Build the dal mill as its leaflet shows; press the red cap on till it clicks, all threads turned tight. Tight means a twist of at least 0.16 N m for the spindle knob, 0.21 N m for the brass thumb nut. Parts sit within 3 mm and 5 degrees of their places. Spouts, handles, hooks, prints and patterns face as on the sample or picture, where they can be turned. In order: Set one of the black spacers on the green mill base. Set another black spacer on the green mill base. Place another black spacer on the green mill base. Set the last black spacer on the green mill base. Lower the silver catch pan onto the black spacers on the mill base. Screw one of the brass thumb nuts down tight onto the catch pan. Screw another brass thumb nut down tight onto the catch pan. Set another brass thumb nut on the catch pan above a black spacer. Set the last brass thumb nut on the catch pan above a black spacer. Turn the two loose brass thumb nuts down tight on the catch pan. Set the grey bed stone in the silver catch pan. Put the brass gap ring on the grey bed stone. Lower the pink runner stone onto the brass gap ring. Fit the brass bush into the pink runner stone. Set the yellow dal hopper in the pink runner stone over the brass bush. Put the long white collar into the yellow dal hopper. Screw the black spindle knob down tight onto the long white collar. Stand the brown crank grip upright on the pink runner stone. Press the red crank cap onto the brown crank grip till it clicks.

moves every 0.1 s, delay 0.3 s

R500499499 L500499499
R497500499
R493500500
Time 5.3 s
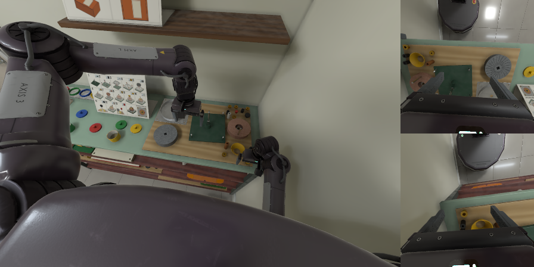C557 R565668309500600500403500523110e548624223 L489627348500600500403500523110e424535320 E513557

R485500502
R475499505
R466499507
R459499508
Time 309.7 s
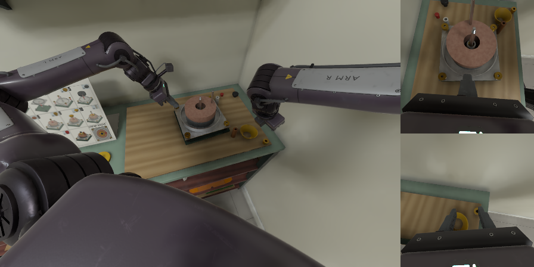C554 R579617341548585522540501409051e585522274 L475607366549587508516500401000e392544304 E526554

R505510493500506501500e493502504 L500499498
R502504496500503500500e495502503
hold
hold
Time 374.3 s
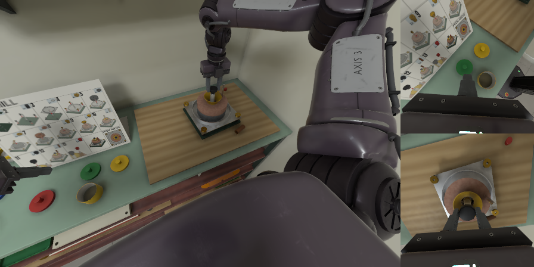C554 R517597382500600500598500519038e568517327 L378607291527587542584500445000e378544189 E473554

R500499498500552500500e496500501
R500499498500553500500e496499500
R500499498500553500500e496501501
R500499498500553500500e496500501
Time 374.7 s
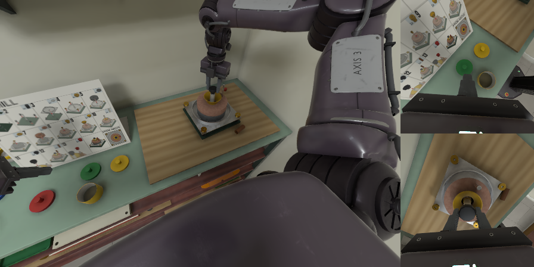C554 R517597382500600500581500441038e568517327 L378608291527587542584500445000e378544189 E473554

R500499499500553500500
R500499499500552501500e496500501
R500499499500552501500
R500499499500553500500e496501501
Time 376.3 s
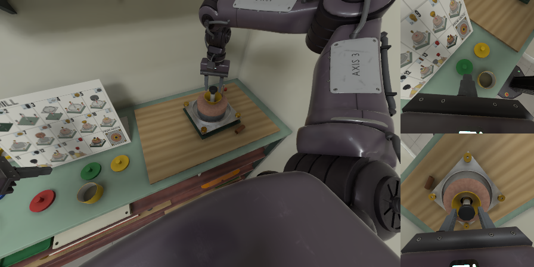C554 R517597382500600500402500520049e568519328 L378608292527587542584500445000e378544189 E473554

R501500499
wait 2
R501500499500494500500
R501500499500486500500
R501499499500470500500
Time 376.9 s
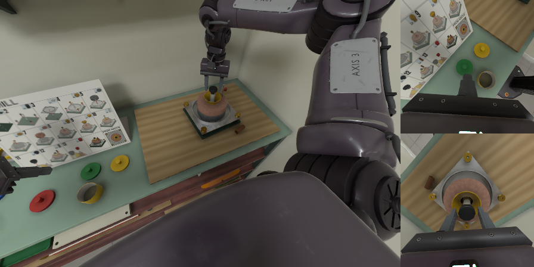C554 R517597382500600500402500520049e568519328 L378608292527587542584500445000e378544189 E473554

R502499499500455500500e495493498
R502499499500449500500
R501499499501447500500
R501500499500447500500e493491496
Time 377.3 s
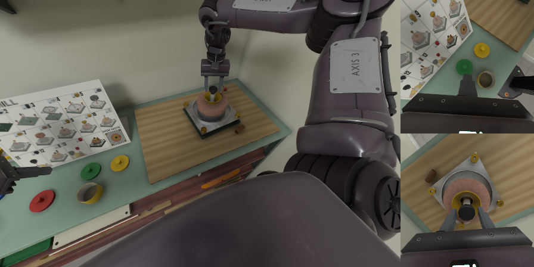C554 R517597382500600500400500495049e568518328 L378608292527587542584500445000e378544189 E473554

R501499499500447500500
R501499499500448500500
R501500499500448500500
R501500499500447500500
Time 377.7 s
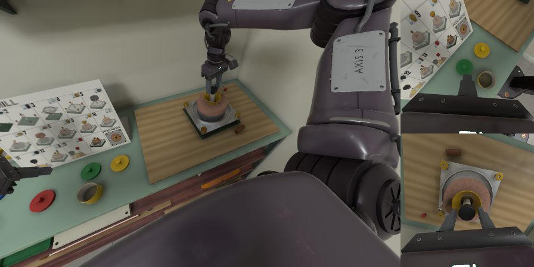C554 R517597382500600500435500424049e567514326 L378608291527587542584500445000e378544189 E473554

R501499499500447500500e497500501
R501499499500447500500
R502500499500448500500e498503502
R501500499500448500500
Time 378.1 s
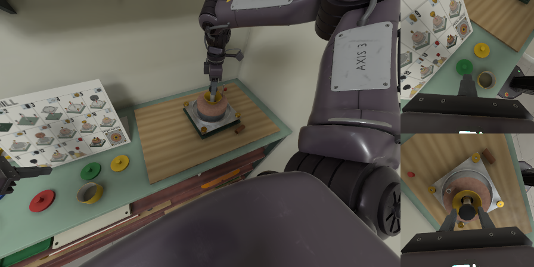C554 R517597382500600500520500402049e565511325 L378607292527587542584500445000e378544189 E473554

R501500500500447500500e497502502
R501499499500447500500
R501499499500448500500e497501501
R501499499500447501500
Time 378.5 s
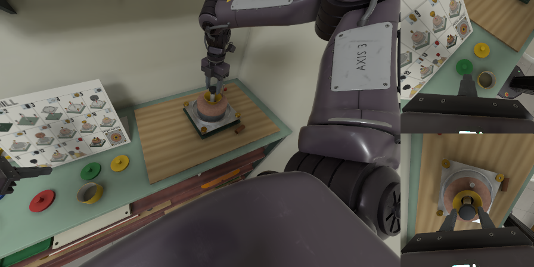C554 R517597382500600500585500447049e565511325 L378608292527587542584500445000e378544189 E473554

R502500499500447501500e497502502
R501499499500447500500e498504503
R501499499500448500500
R502500499500448500500e496501501
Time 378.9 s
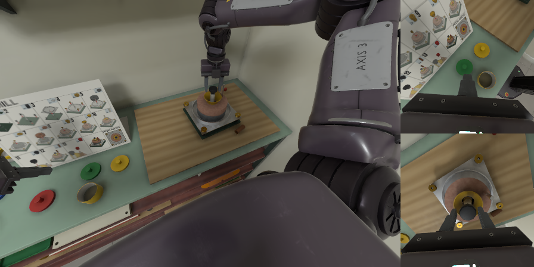C554 R517597382500600500599500515049e565511325 L378608292527587542584500445000e378544189 E473554

R501500499500447500500
R501500499500447500500e497503502
R501499499500447500500
R502500499500447500500e497502502
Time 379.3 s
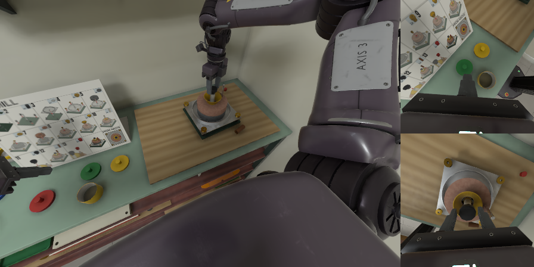C554 R517597382500600500557500582049e565511325 L378608291527587542584500445000e378544189 E473554

R501499499500450500480
R501499499500464500500
R501499499500481500500
R501500499500497500500
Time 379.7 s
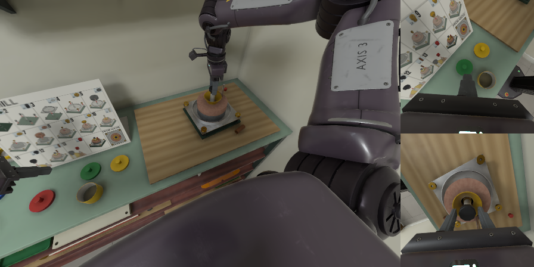C554 R517597382500600500479500598049e565511325 L378607292527587542584500445000e378544189 E473554

R501500500500511501500
R501500499500530501500
R501500499500546500500
R501500499500552500500
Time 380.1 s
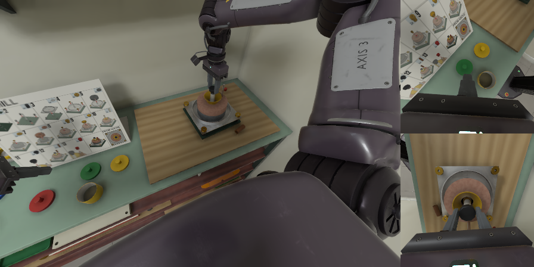C554 R517597382500600500450500587038e565510324 L378607292527587542584500445000e378544189 E473554

R501500499500553500500
R501500499500553500500
R501500499500553500500
R501500498500552500500e498502502
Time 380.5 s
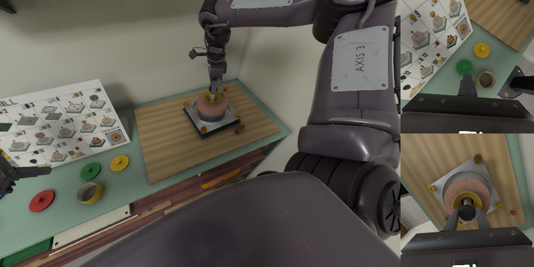C554 R517597382500600500516500599038e567515326 L378607292527587542584500445000e378544189 E473554

R501500498500552500500e497498500
R501500498500553500500
R501500498500553500500e497501501
R501500498500553500500
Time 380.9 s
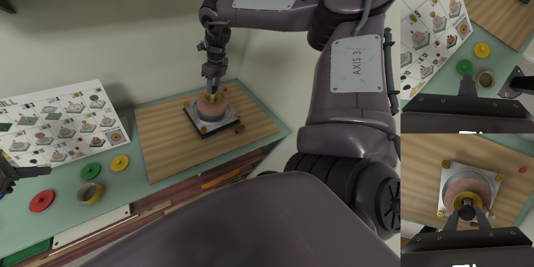C554 R517597382500600500583500556038e568517327 L378607291527587542584500445000e378544189 E473554

R501500498500553500500e495499501
R500500498500553500500
R500500498500552500500e495500501
R500500498500553500500
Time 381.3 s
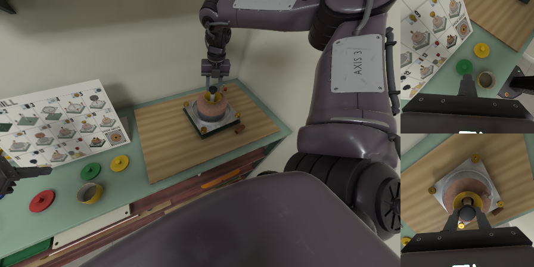C554 R517597382500600500598500478038e568517327 L378607291527587542584500445000e378544189 E473554

R500500498500553500500e496502502
R500500498499553501500e495498501
R500500498500552501500
R500500499500553500500e496501501
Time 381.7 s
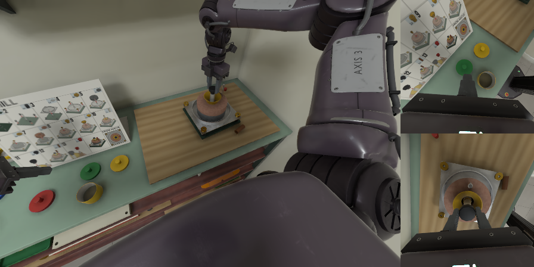C554 R518597382500600501551500414038e568517327 L378607291527587542584500445000e378544189 E473554

R500500499500553500500
R500500499500553501500e497500501
R500500499500553501500
R500500499500553500500e497502502
